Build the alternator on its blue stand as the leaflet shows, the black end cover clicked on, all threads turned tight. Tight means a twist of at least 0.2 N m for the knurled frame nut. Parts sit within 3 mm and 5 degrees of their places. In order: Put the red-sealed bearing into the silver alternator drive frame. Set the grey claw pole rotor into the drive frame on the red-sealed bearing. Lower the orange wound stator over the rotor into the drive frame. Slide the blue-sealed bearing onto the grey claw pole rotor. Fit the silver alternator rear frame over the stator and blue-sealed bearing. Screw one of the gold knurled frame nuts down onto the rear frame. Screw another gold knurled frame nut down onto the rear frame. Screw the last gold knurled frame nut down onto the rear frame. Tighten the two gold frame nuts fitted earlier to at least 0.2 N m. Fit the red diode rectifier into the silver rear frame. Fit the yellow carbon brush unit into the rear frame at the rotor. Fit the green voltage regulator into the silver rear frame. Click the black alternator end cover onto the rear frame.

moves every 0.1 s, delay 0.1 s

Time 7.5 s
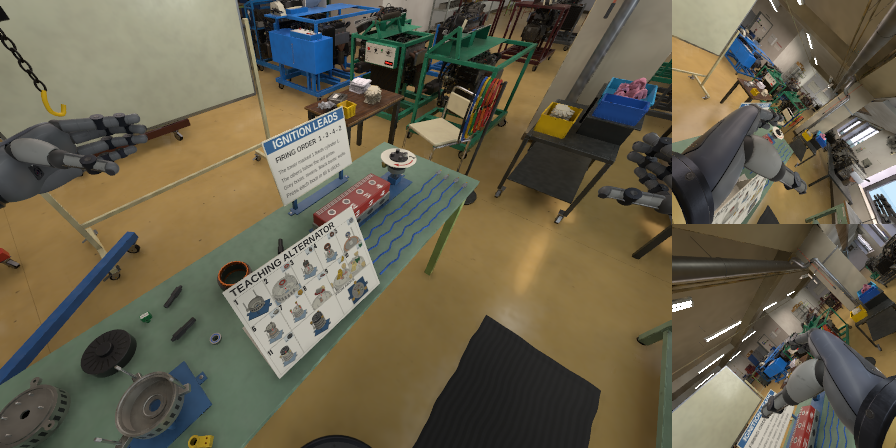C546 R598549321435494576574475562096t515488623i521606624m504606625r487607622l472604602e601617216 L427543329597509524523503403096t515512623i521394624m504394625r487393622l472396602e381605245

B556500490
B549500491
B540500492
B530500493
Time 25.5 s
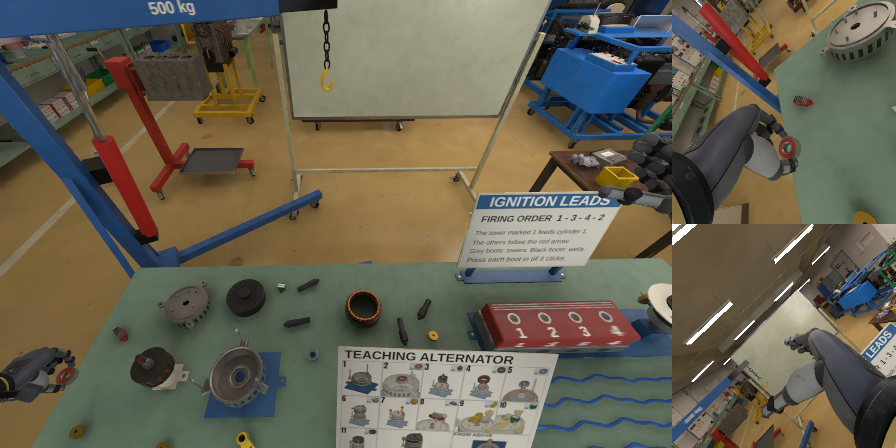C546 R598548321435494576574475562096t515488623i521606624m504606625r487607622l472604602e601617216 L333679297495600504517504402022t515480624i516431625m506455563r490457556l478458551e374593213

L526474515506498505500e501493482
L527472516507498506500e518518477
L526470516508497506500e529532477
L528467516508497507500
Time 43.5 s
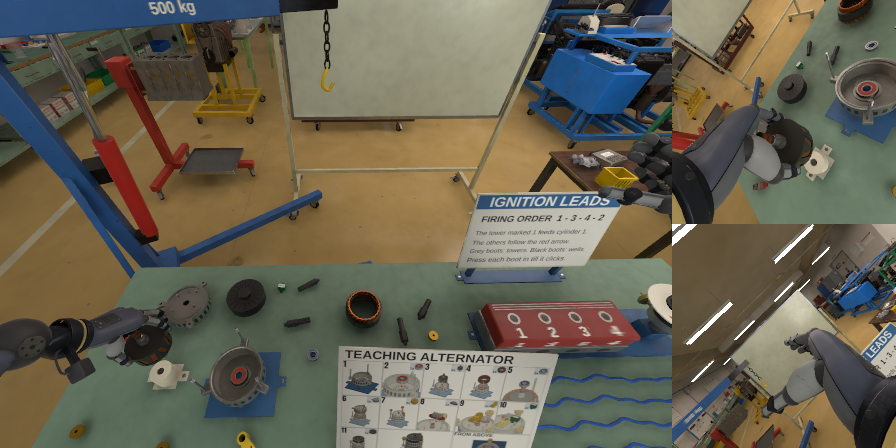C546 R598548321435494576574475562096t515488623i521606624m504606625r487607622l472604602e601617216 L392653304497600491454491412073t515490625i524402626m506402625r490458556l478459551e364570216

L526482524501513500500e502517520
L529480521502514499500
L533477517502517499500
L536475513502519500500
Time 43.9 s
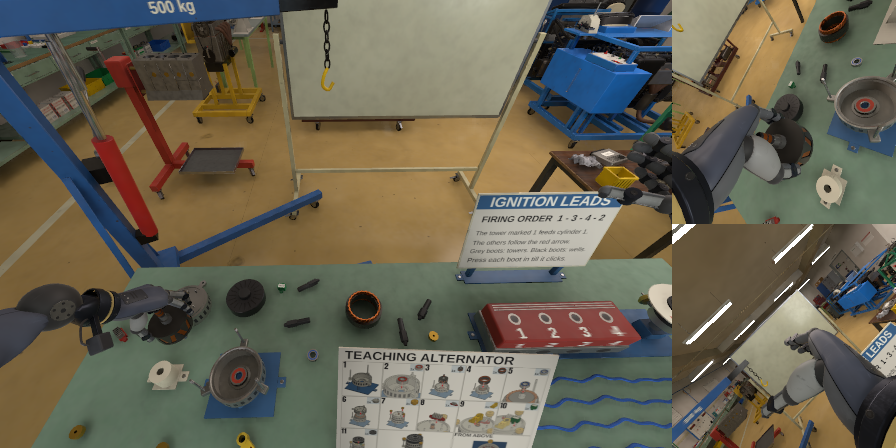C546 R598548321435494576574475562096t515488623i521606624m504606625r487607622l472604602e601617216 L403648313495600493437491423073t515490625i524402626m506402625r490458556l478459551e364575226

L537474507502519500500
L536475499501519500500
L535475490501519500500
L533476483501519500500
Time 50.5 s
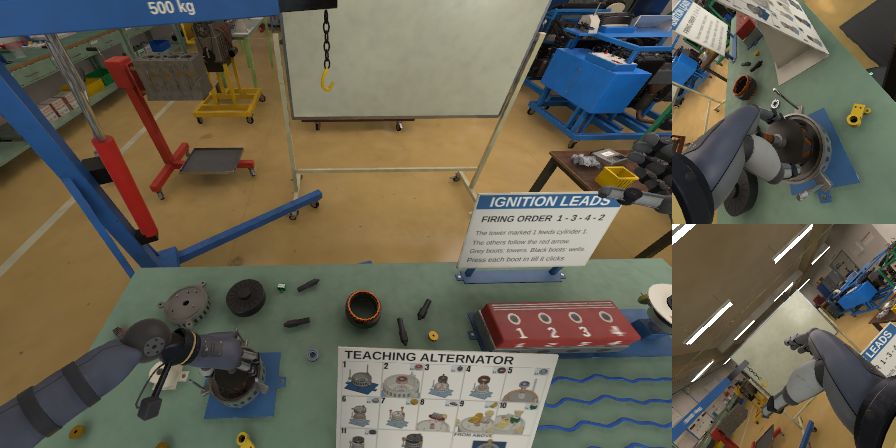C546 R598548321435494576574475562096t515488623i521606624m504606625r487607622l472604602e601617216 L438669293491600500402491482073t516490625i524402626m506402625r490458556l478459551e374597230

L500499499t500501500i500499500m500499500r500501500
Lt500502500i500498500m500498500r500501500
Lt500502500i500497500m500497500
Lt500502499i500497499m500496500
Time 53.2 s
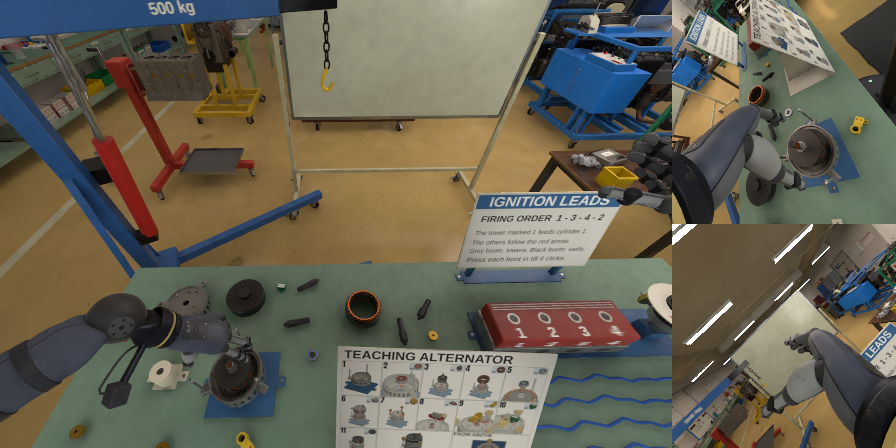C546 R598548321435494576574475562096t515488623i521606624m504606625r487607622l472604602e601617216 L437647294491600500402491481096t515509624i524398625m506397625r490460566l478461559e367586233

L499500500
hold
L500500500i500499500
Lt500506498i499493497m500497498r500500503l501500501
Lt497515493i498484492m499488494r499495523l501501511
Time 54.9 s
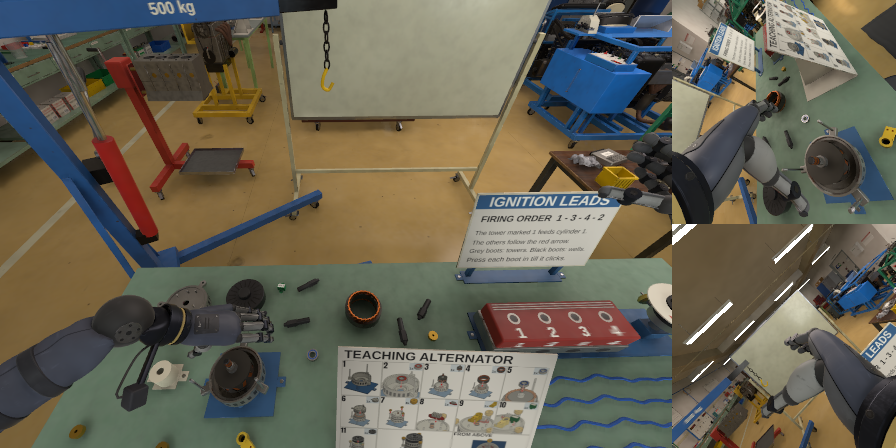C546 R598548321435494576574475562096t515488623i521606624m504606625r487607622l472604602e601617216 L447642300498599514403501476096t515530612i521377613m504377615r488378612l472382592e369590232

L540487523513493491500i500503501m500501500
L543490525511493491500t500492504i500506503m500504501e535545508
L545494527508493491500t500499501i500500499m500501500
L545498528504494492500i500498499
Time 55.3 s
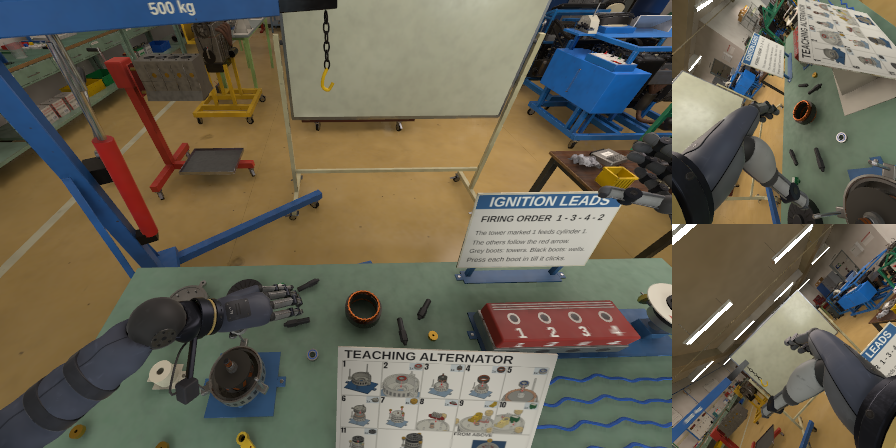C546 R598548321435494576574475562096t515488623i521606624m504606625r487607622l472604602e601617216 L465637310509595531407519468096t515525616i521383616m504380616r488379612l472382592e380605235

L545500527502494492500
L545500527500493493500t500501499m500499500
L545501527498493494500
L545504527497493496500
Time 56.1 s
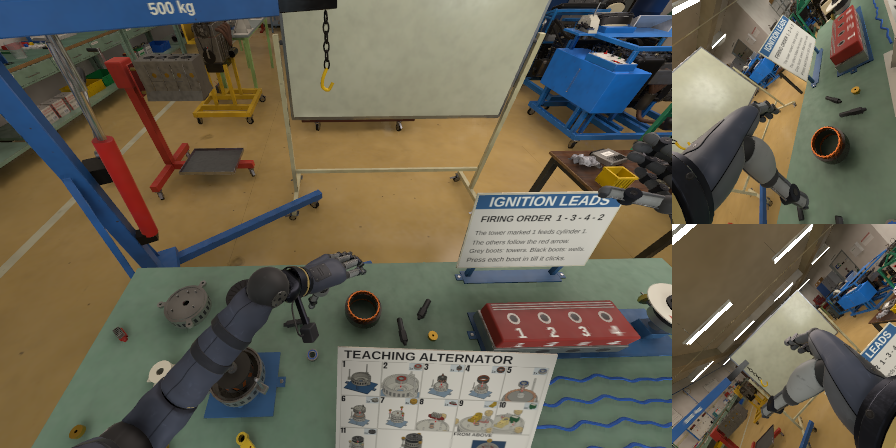C546 R598548321435494576574475562096t515488623i521606624m504606625r487607622l472604602e600617216 L502643333514596525418526449096t515526615i521379615m504379616r488379613l472382592e421627254

L527544516490496505500e516491533
L523546517489496506500e519490531
L522545517489496505500e530493524
L522541515490496504500
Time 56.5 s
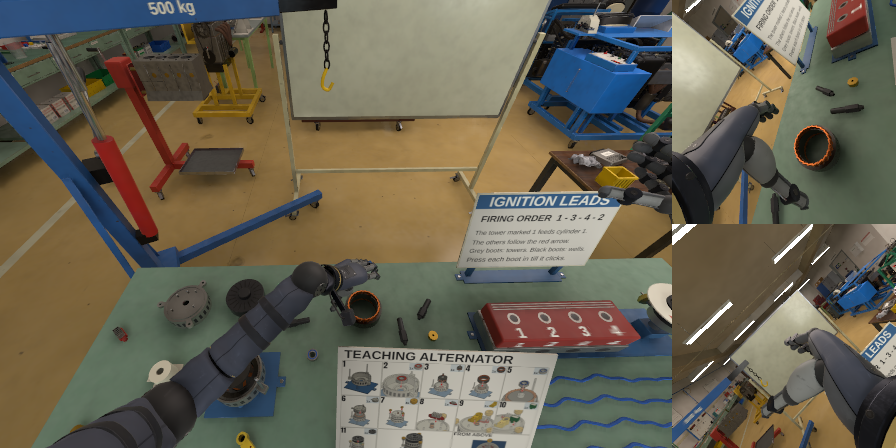C546 R598548321435494576574475562096t515488623i521606624m504606625r487607622l472604602e601617216 L514661339506599510420511441096t515527614i521379615m504379616r488379613l472382592e432625266

L518536511492497504500
L510529507495498503500
L503521503
L500510501500499500500
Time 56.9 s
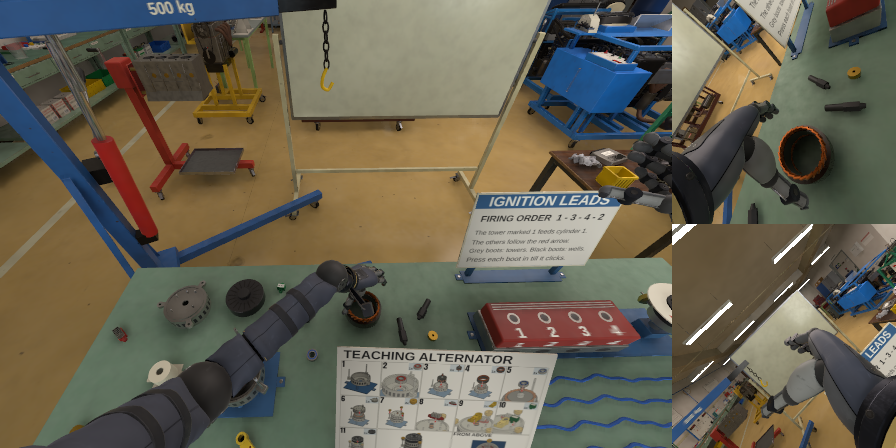C546 R598548321435494576574475562096t515488623i521606624m504606625r487607622l472604602e600617216 L520674343500600500422501438096t515527614i521379615m504379616r488379613l472382592e444622272

hold
L499500500
hold
L499503499
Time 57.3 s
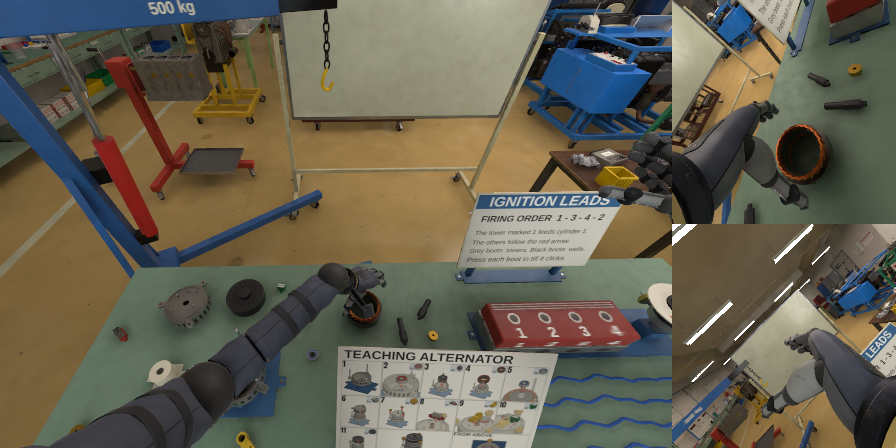C546 R598548321435494576574475562096t515488623i521606624m504606625r487607622l472604602e601617216 L520677343500600500422501437096t515527614i521379615m504379616r488379613l472382592e446622272

L499511496
L498518494
L499520495499500500500
L500520498
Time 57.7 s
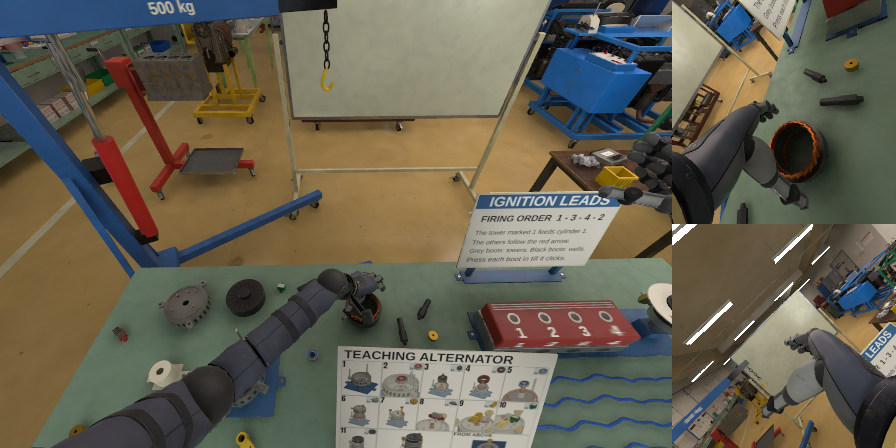C546 R598548321435494576574475562096t515488623i521606624m504606625r487607622l472604602e601617216 L520682342500600500422500437096t515527614i521379615m504379616r488379613l472382592e446623271

L501520500
L500518500e501497505
L500513500e498496506
L499508500e498497505
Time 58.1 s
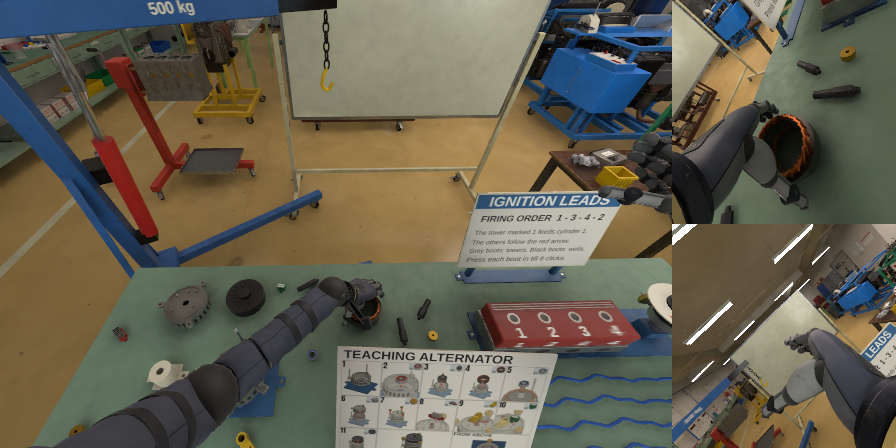C546 R598548321435494576574475562096t515488623i521606624m504606625r487607622l472604602e601617216 L520690342500600500422500437096t515527614i521379615m504379616r488379613l472382592e447622272

hold
hold
hold
Lt500496503i500505504m500505504r500505503l500505504
L499500500t500495503
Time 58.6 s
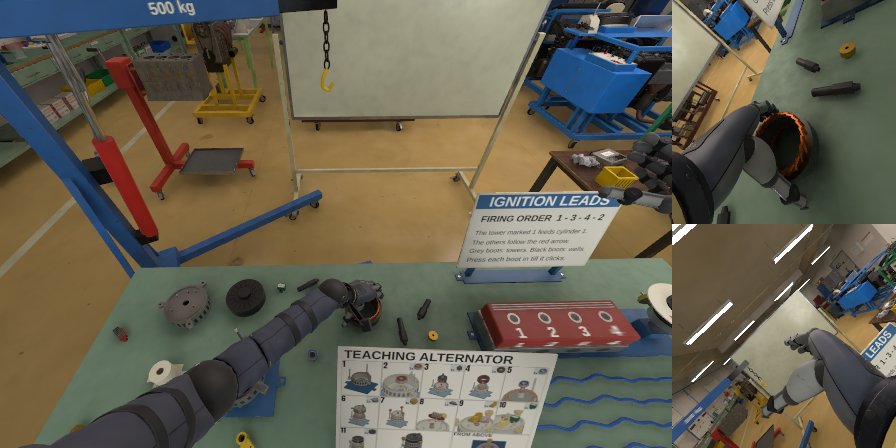C546 R598548321435494576574475562096t515488623i521606624m504606625r487607622l472604602e601617216 L520691342500600500422500437096t515527614i521379615m504379616r488379613l472382592e447622273

Li500506504m500506504r500504503l500505504
Li500507504m500506503r500503503l500504504
Li500502500m500506503r500504503l500506505
Lt500498501i500501500m500505503r500505503
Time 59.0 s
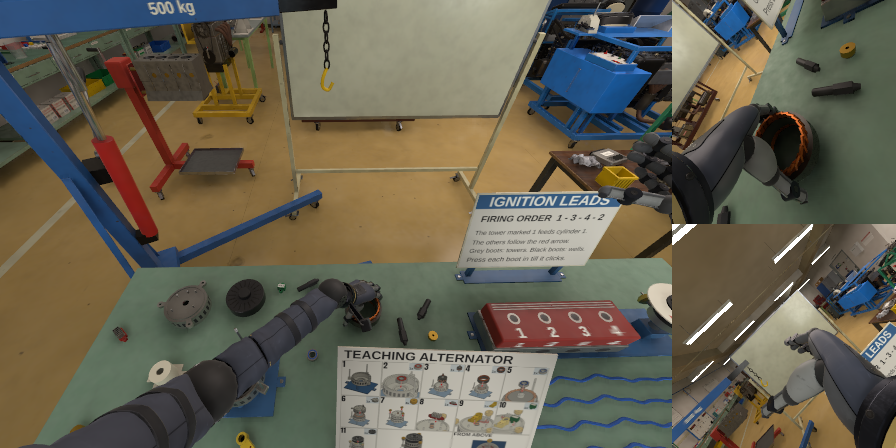C546 R598548321435494576574475562096t515488623i521606624m504606625r487607622l472604602e601617216 L520691342500600500422500437096t515521618i521384619m504386621r488384616l472389597e447622273

Lt500497502m500501500r500506503l500505503
Lt500497502i500499499m500500499r500505503l500506504
Lt500497502i500499500r500505502l500504502
Lt500495503m500501500r499505501l500502501
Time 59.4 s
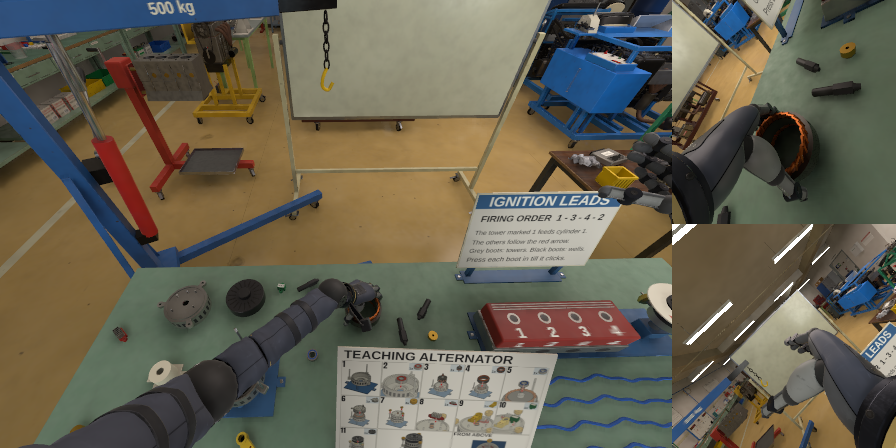C546 R598548321435494576574475562096t515488623i521606624m504606625r487607622l472604602e601617216 L520691342500600500422500437096t515519619i521385618m504387622r488391620l472396602e447622273

L500500500t500495503i500499500m500501500r499500500
Lt500495502r500499500l500499500
Lt500487503i499509504m500504501r501500500l500497498
Lt501471504i499518506m500509502r501504501
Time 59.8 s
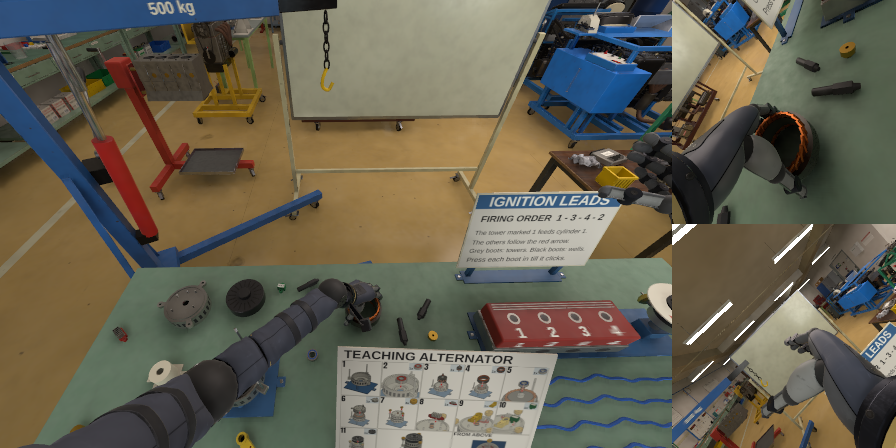C546 R598548321435494576574475562096t515488623i521606624m504606625r487607622l472604602e601617216 L520691342500600500422500437096t515516622i521383618m504387622r487391621l472397603e447622273

Lt501458502i499525507m500515503r500508502
Lt501459501i499524506m500515502r500508502
Lr500503501
L500500500500500501500i499521506
Lt500460501
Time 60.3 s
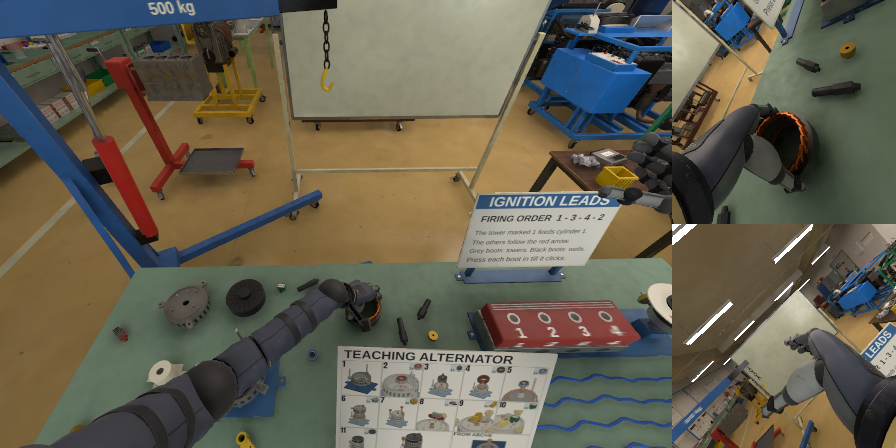C546 R598548321435494576574475562096t515488623i521606624m504606625r487607622l472604602e601617216 L520691342501600500422500437096t515509623i521388620m504389622r487393621l472398604e447622273

Lr501508502
hold
L500499500
L500497500m501515502r501504501
L500494501t499461501r501509502
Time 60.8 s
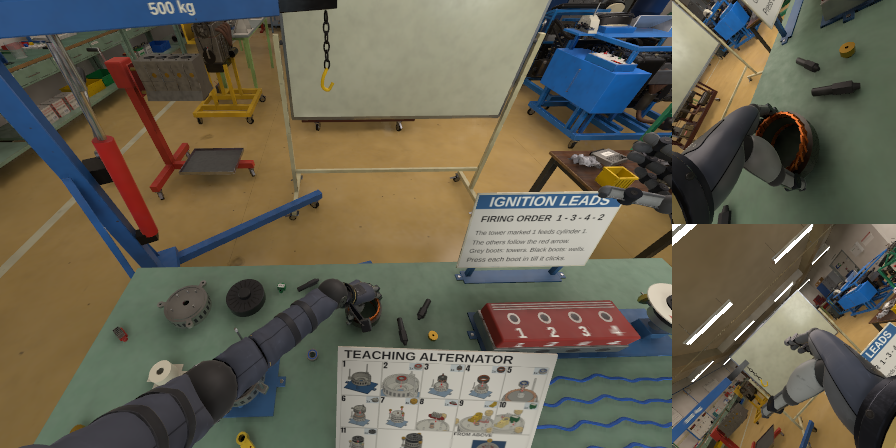C546 R598548321435494576574475562096t515488623i521606624m504606625r487607622l472604602e601617216 L520691341500600500422500437096t516509623i521387619m503388622r487393621l472398604e447622273

L500491501
L501487501
L501480500
L501473500
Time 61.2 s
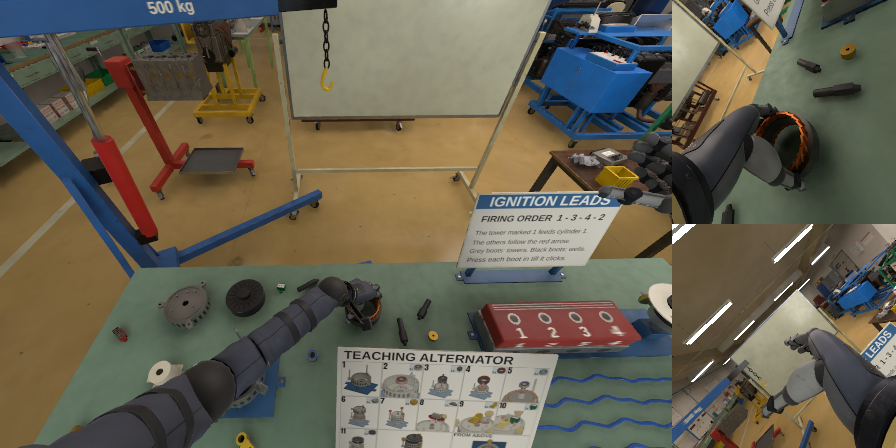C546 R598548321435494576574475562096t515488623i521606624m504606625r487607622l472604602e601617216 L519689341499600499422499437096t516509623i521387619m504388622r487392621l472398603e446622272

L500473500
L501479500t498461501m501516502
L500488500
hold
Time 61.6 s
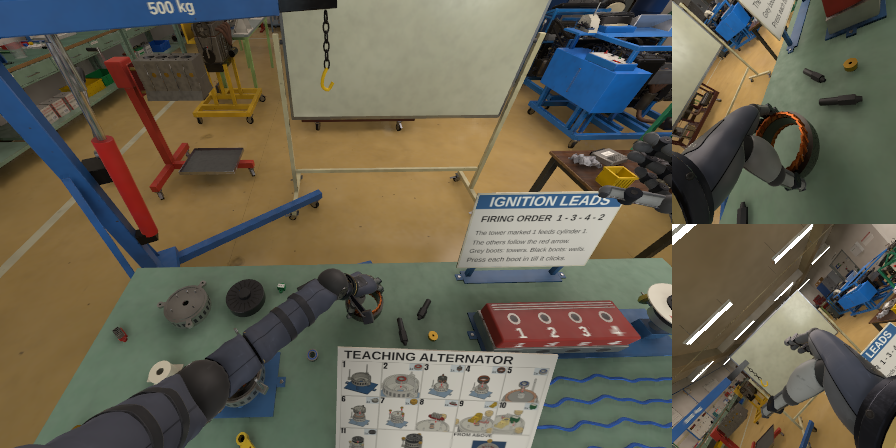C546 R598548321435494576574475562096t515488623i521606624m504606625r487607622l472604602e601617216 L520680341500600500422500437096t516509623i521387619m504388622r487392621l472398603e443622273

hold
L500497499
hold
Lt497462501i500522506
L500497498
hold
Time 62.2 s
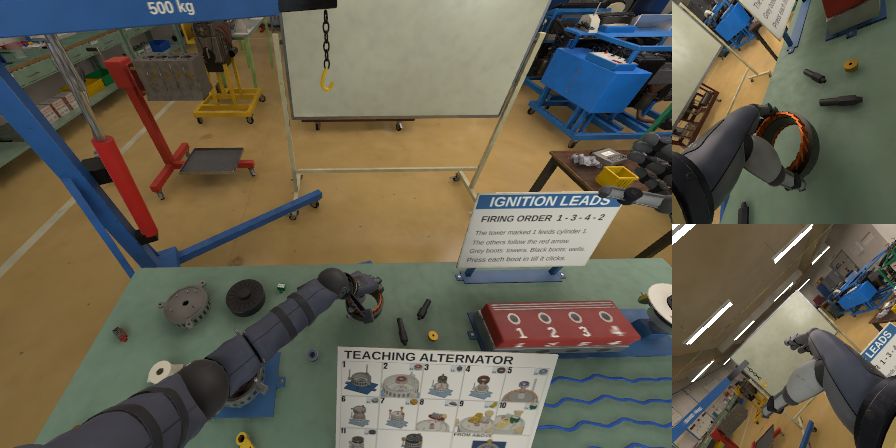C546 R598548321435494576574475562096t515488623i521606624m504606625r487607622l472604602e601617216 L520680341500600500422499437096t515509623i522387619m504388622r487392621l472398603e443622273

hold
hold
L494484496501502499500
L488472492501503500500
L483464490500504500500
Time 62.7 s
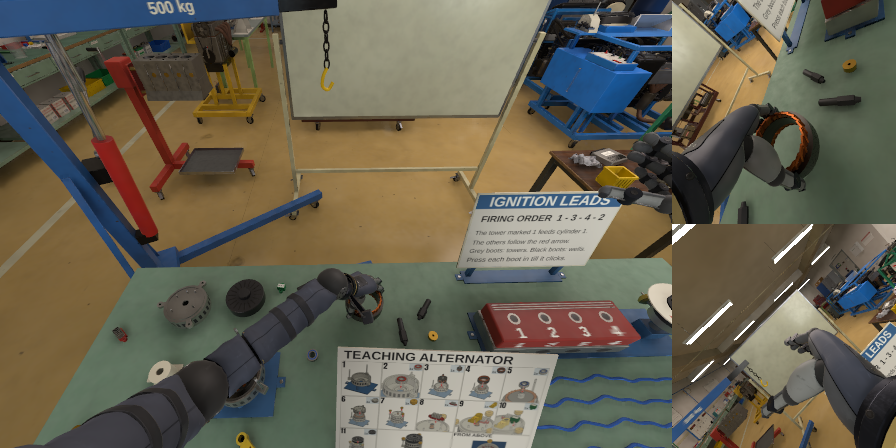C546 R598549321435494576574475562096t515488623i521606624m504606625r487607622l472604602e600617216 L519679340500600500421500438096t515509623i522387619m504388622r487392621l472397603e441622272

L482462489500505500500t497462501m500517502r502510502
L481460489500506500500
L482460489500505500500
L481461489500505500500
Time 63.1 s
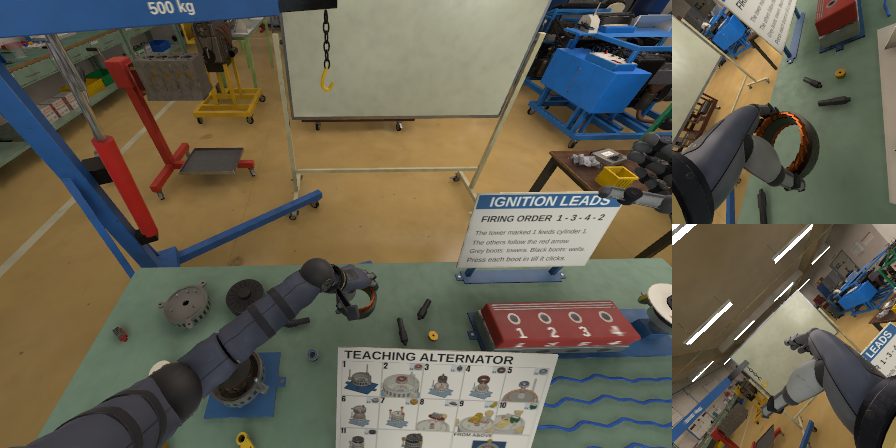C546 R598548321435494576574475562096t515488623i521606624m504606625r487607622l472604602e601617216 L512664336500600500417500444096t514509623i522387619m504388622r488392621l472397603e432622272

L481461489500505500500
L479462488499506500500
L477464486499507500500
L473470484500508500500
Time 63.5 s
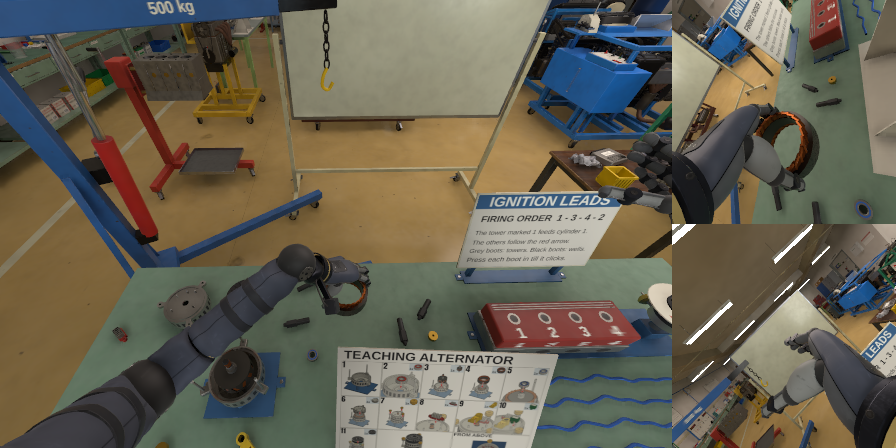C546 R598548321435494576574475562096t515488623i521606624m504606625r487607622l472604602e601617216 L505651332500600500414500449096t514509623i522387619m504388622r488392621l472397603e422619273

L470477482500508500500t499463501i498521506r501511503
L466485480499509500500
L464491478499510500500
L463495478500510500500
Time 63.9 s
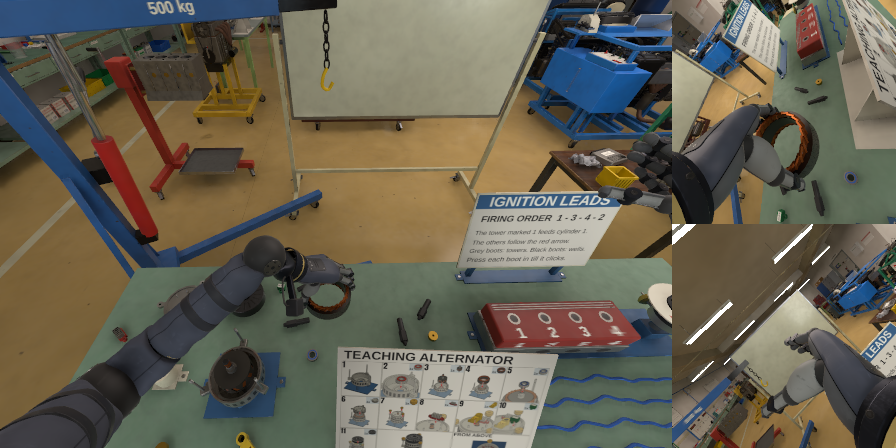C546 R598548321435494576574475562096t515488623i521606624m504606625r487607622l472604602e601617216 L491641325500600500408500461096t514509623i522387619m504388622r487392621l472397603e409615270

L463497478500510500500r502510502
L463497479500510500500
L464497478499510500500
L464497479499510500500
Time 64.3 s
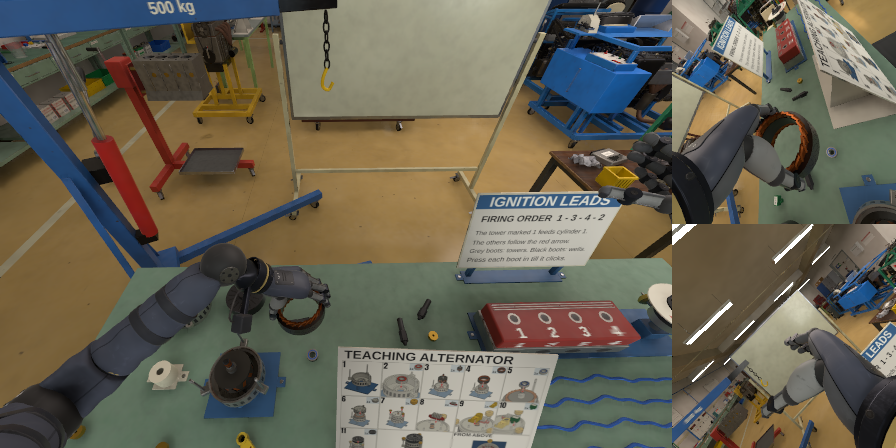C546 R598548321435494576574475562096t515488623i521606624m504606625r487607622l472604602e601617216 L476640316500600500403500475096t515509623i522387619m504388622r488392621l472397603e394611262

L464497478500510500500
L464497479500510501500
L464497479500510501500
L464497479499510500500
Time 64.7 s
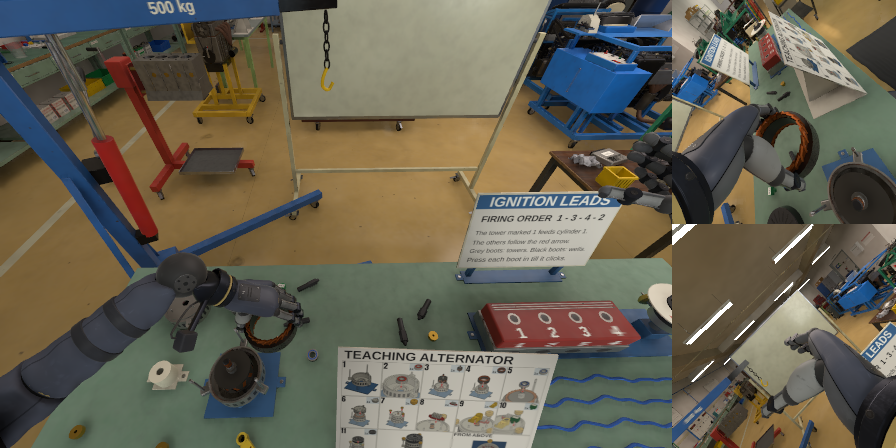C546 R598548321435494576574475562096t515488623i521606624m504606625r487607622l472604602e601617216 L461640307500600500401500490096t515509623i522387619m504388622r488392621l472396603e382603252

L465497478499510500500
L465497478500510500500
L466500479500509500500
L474509484500507501500
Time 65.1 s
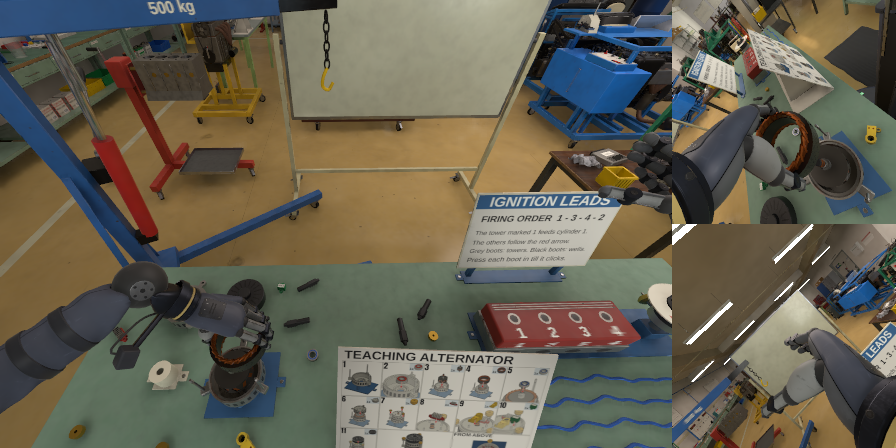C546 R598548321435494576574475562096t515488623i521606624m504606625r487607622l472604602e601617216 L445640298500600500400500505096t515509623i522387619m504388622r488392621l472396603e371591242

L484519490499504501500t499464501m500518503r501511503
L494526496499502500500
L499528499
L501523500t498464501r502509502
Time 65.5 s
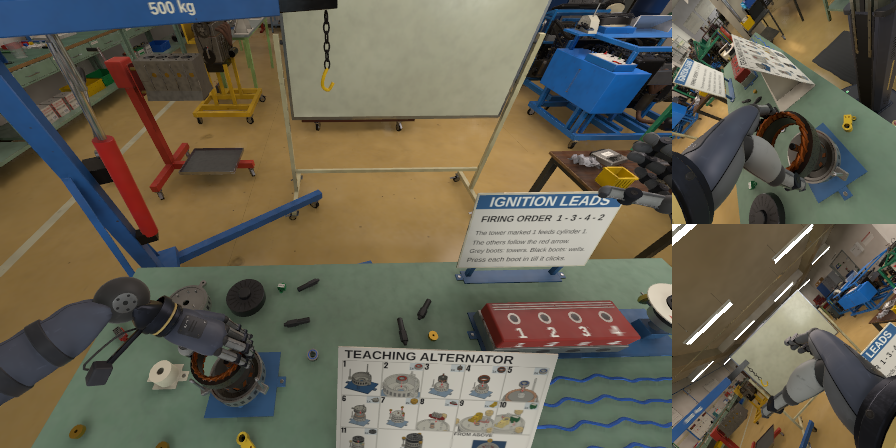C546 R598548321435494576574475562096t515488623i521606624m504606625r487607622l472604602e601617216 L437648294500600499401500512096t516509623i521387619m504388623r487393622l472396603e369588238

L500514499
L500505499
hold
hold
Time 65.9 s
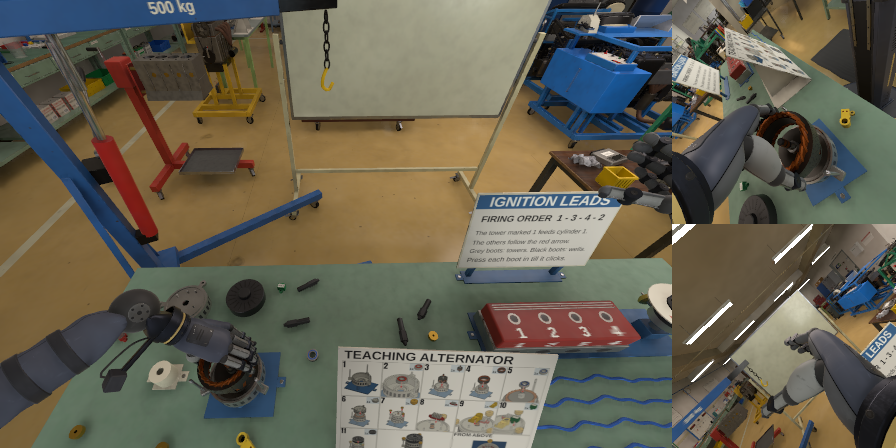C546 R598548321435494576574475562096t515488623i521606624m504606625r487607622l472604602e601617216 L437656294500600499401500512096t516509623i521387619m504388623r487393622l472396602e371592237

hold
Lt497464501r502510502
hold
L501496500
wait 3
L501498500
L501500499501500500500t496465501m501518502
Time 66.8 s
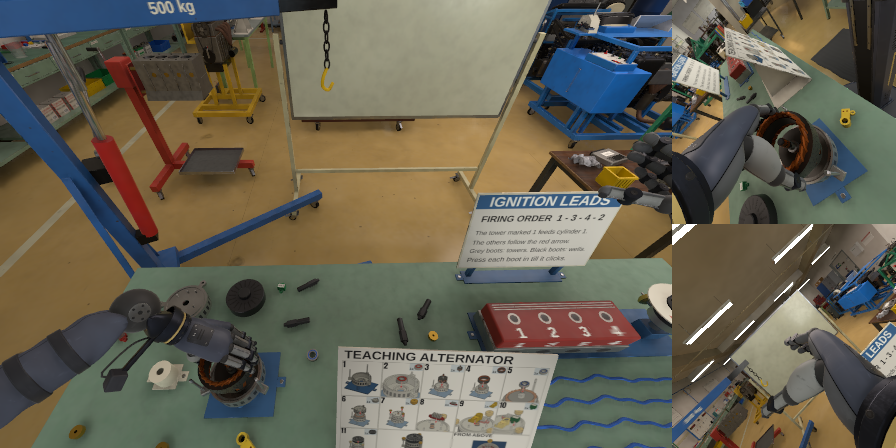C546 R598548321435494576574475562096t515488623i521606624m504606625r487607622l472604602e601617216 L437656294499600499401500512096t515509623i521387619m504388623r487393622l472396602e371592237

L501502499
L501502499501500500500
L501502500
L501503499
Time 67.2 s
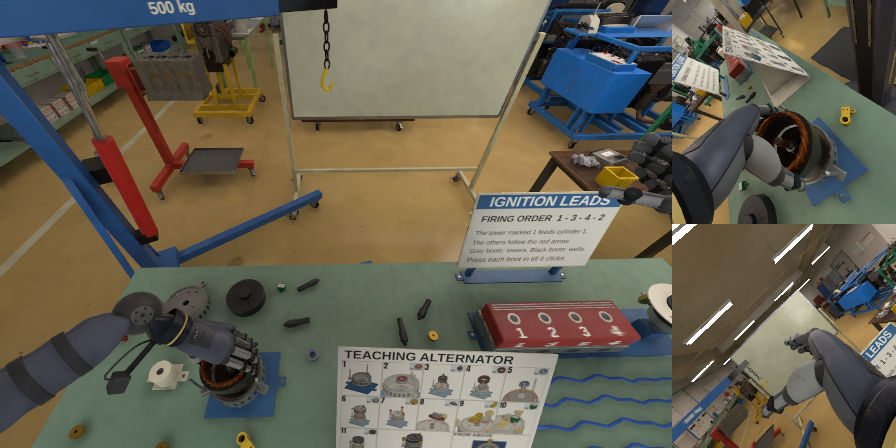C546 R598548321435494576574475562096t515488623i521606624m504606625r487607622l472604602e601617216 L438658294499600500401499512096t515509623i522387619m504388623r488393622l472396602e371592237

L501503499
L500503499
L500502500
L500502499
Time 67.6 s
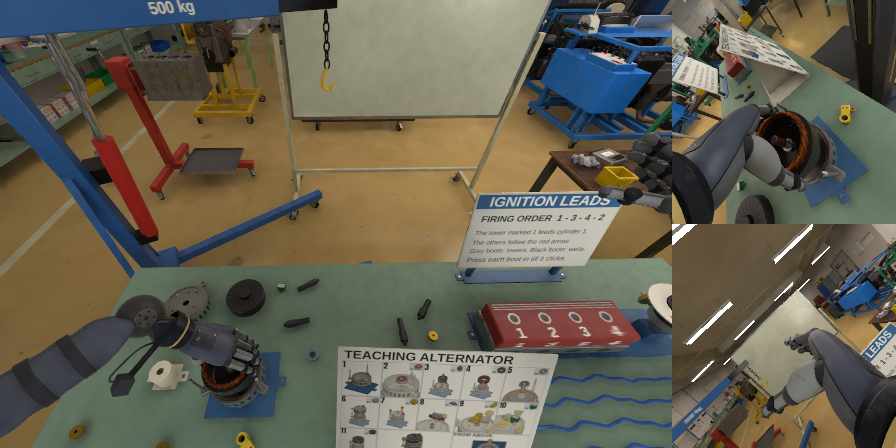C546 R598548321435494576574475562096t515488623i521606624m504606625r487607622l472604602e601617216 L438660294499600501401499512096t515509623i522387619m504388623r488393622l472396602e372594237

L501502499
L501503499
L501503500
L500502500
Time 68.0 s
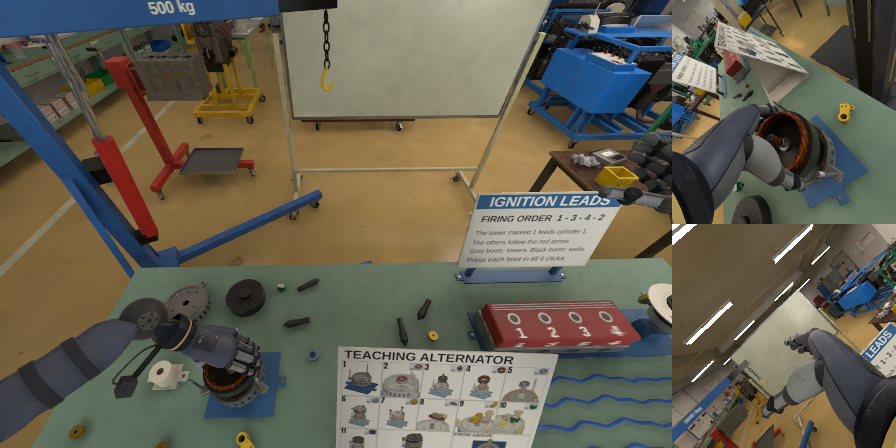C546 R598548321435494576574475562096t515488623i521606624m504606625r487607622l472604602e601617216 L438663294499600500401499512096t515509623i522387619m504388623r488393622l472396602e373595237

L500502500
L500502500
L501503499
L501503499
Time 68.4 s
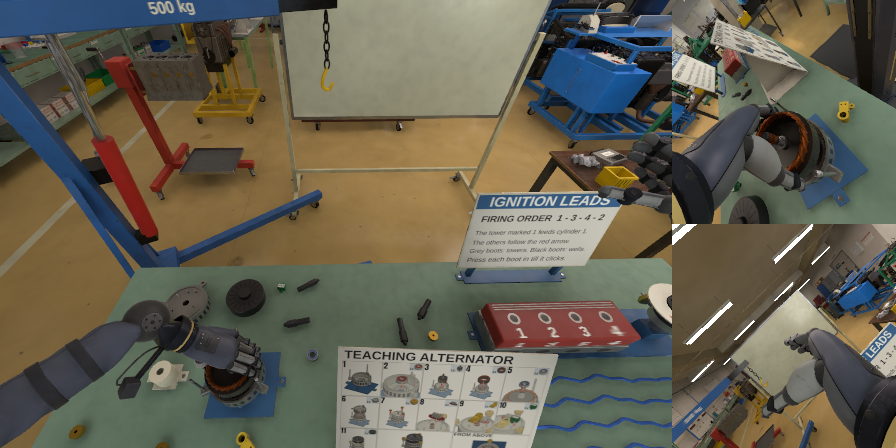C546 R598548321435494576574475562096t515488623i521606624m504606625r487607622l472604602e601617216 L438666294499600500401499512096t515509623i522387619m504388623r488393622l472396602e373596237

L501503499
L500502500
L500502500
L501502500
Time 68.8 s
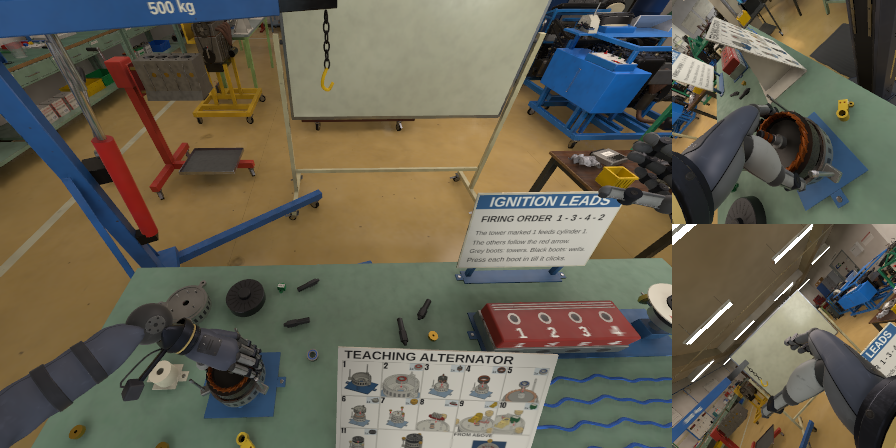C546 R598548321435494576574475562096t515488623i521606624m504606625r487607622l472604602e601617216 L438668294499600500401499512096t515509623i522387619m504388623r488393622l472396602e374597236

L501502499
L500502499
L500502500
L500502500
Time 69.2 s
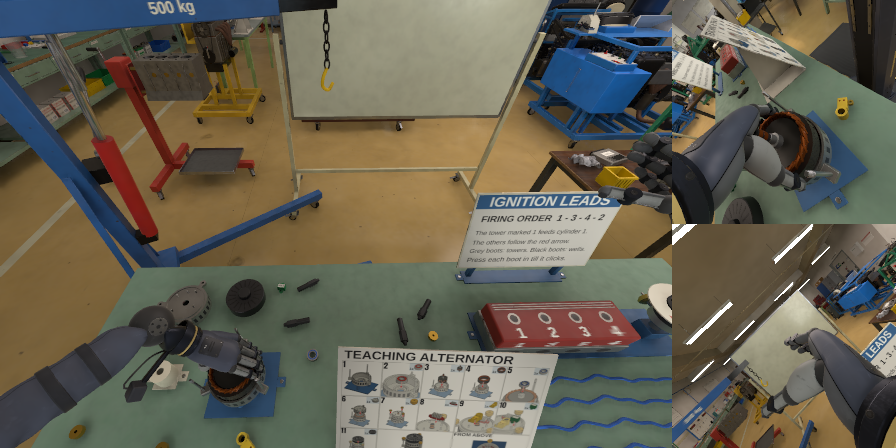C546 R598548321435494576574475562096t515488623i521606624m504606625r487607622l472604602e601617216 L438671294499600500401499512096t515509623i522387619m504388623r488393622l472396602e375598236

L501501500t497466501m500518502r502511502
hold
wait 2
L501501500t497473502i498516505m500515502r502509502
Lt499490502i499506502m500505501r501503501l500499500
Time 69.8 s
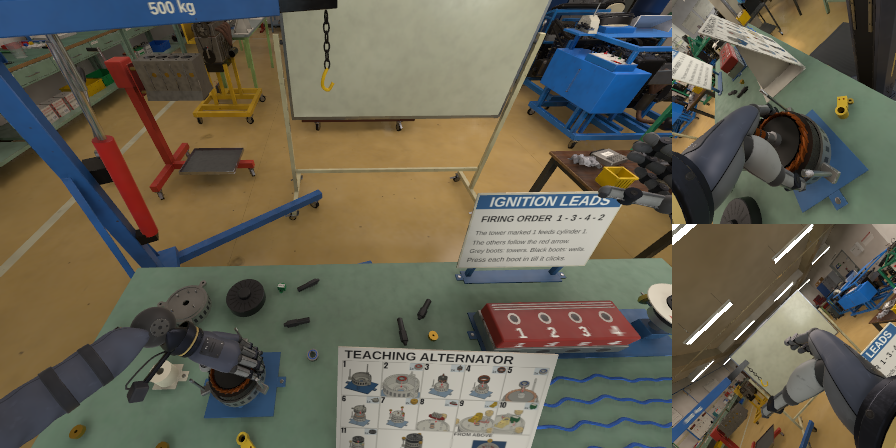C546 R598548321435494576574475562096t515488623i521606624m504606625r487607622l472604602e601617216 L438672294499600501401499512096t515509623i522387619m504388623r488393621l472396602e375599237

Lt500501500i500499500m500499500r500499500
Lt500501500i500498499m500498499r500498499l500499499
Lt500501500i500497498m500497498r500497498l500497498
Lt500501500i500496497m500496497r500496497l500496497
